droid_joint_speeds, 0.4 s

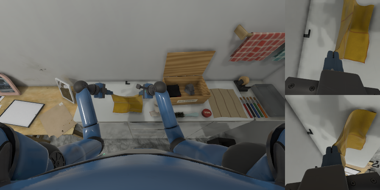R joints -18 9 109 19 -87 107, 531 10 165, 36 47 -81, -91 0 -41, 2. L joints 18 9 108 35 -102 -103, 533 234 166, 35 -47 -81, -91 1 -40, 1. Torso joints 717. Base. Head 0 58. Camera 99 0 832, 53 0 -85, 0 -100 0

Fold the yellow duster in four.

[0.08, 0.26, -0.48, 0.10, -0.02, -0.02, 0.97, -0.07, 0.26, -0.49, -0.07, 0.03, 0.02, 0.96, 0.000, 0.000, 0.000, 0.000, 0.00, 0.00]
